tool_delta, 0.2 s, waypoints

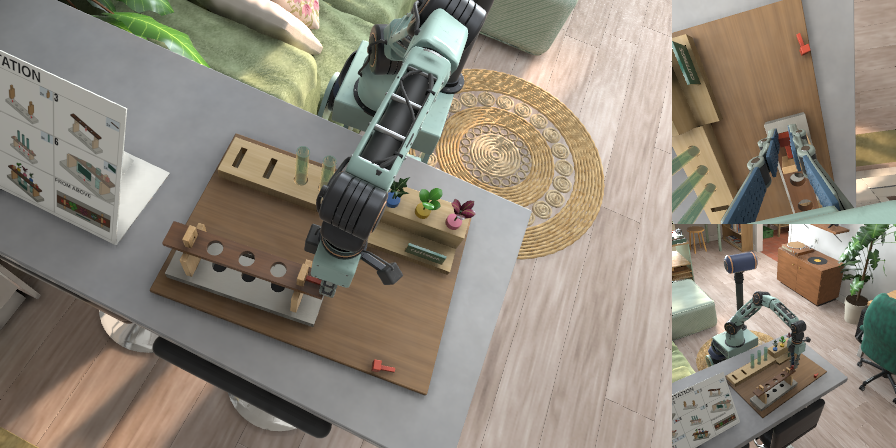R 77 824 295, 0 100 1, -31 0 -95, 17. Base. Camera 974, 9 89 44, 99 -10 0

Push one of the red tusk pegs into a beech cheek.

R495500500500500500483
